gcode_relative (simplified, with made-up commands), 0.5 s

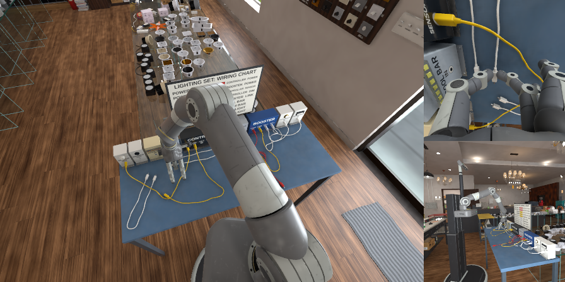R 510 414 47, 1 5 -100, -92 -39 -3, 5, tips 0 -14 175, 30 98 175, 0 14 177, -30 99 175. Base. Head 5 54. Camera 13 164 968, 58 5 -81, 9 -100 0

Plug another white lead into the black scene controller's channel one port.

G91 G1 X16.2 Y-40.3 Z41.7 A-3.2 B7.8 C-21.2 S0.0
M100 (index) 0.0 -2.3 0.9
M100 (ring) 0.0 -1.1 0.6
